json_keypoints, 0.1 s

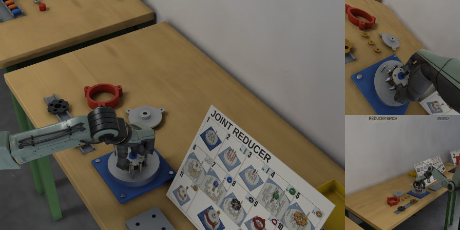R 584 253 877, 0 0 -100, 50 87 0, 31, tips 20 21 132, 21 91 133, 8 53 80, -14 50 71. Base. Camera 845 -795 1975, -11 75 -66, 99 14 0
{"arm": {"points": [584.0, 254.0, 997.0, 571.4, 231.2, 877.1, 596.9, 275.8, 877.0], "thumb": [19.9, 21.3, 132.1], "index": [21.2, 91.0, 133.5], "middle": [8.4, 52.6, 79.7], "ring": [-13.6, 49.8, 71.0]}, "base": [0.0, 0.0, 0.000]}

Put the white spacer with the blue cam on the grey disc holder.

{"arm": {"points": [584.0, 255.1, 1015.9, 575.0, 238.7, 896.0, 593.0, 270.3, 895.9], "thumb": [21.3, 27.2, 130.7], "index": [22.2, 85.8, 131.5], "middle": [8.4, 52.6, 76.7], "ring": [-13.6, 50.7, 68.0]}, "base": [-0.1, 0.0, 0.000]}
